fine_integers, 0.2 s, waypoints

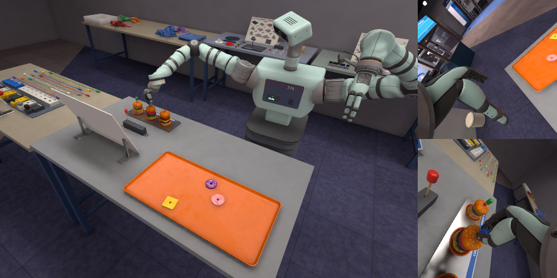R 294 -703 118, -2 1 -100, -36 -93 0, 9, tips 13 28 104, 17 50 105, 4 49 105. L 483 242 442, 0 0 -100, -100 0 0, 81, tips 13 10 103, 18 -89 104, 3 -90 105. Base. Camera 1229 124 782, -72 -33 -61, -45 89 4
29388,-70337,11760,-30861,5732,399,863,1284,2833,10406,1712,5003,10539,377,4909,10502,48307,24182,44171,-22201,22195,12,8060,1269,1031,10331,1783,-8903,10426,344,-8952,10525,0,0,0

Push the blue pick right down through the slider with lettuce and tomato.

29358,-70348,11260,-30864,5731,394,0,1525,4102,9997,1662,3848,10118,398,4740,10439,48316,24189,44167,-22201,22196,11,8060,1269,1031,10331,1783,-8903,10426,344,-8952,10525,4,2,1
